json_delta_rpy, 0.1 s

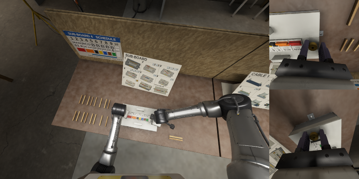R 289 -152 90, 0 0 -100, -94 34 0, 32. L 332 89 91, 1 0 -100, 40 92 0, 32. Base. Head 0 69. Camera 216 0 891, 36 0 -93, 0 -100 0

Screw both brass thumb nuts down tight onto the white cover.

{"right": {"position": {"x": -0.1, "y": -0.4, "z": 0.0}, "rotation": {"roll": 0.0, "pitch": 0.0, "yaw": 0.3}, "grip": 0.17}, "left": {"position": {"x": 0.1, "y": 0.0, "z": -0.5}, "rotation": {"roll": -0.1, "pitch": 0.1, "yaw": -0.3}, "grip": 0.18}}
